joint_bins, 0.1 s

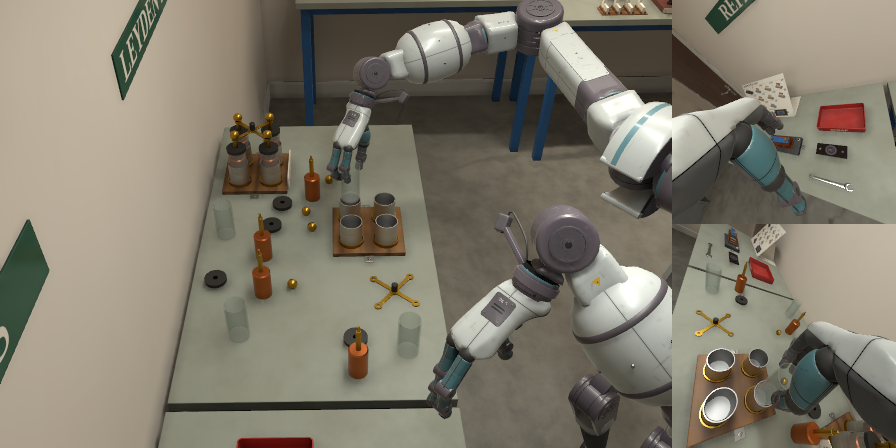R joints 99 119 -80 98 126 -51 -48, 400 -780 178, 0 0 -100, 96 27 0, 43, tips 21 26 153, 30 89 155, 5 89 155. L joints 112 16 -49 97 46 -113 55, 777 -31 402, 0 0 -100, -100 0 0, 119, tips 22 14 152, 30 -130 154, 6 -130 154. Torso joints 393. Base. Camera 1322 352 1243, -46 -60 -65, -79 62 -1

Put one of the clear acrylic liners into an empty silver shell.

130 128 126 128 129 130 126 61 128 128 128 128 128 128 128 128 128 128 128 128 128 128 128 128 255 128 128 128 128 128 128 128 128 128 128 128 128 128
